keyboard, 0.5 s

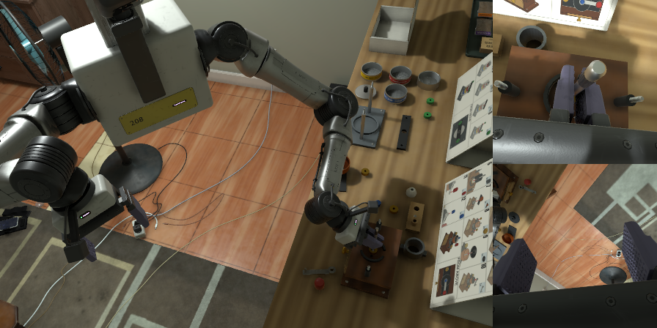R -311 614 361, 25 96 -9, -87 18 -45, 94. L 197 1064 545, 76 56 -32, -38 0 -92, 7. Camera 1202, -11 78 62, 99 14 0

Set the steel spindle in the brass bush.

L> z10
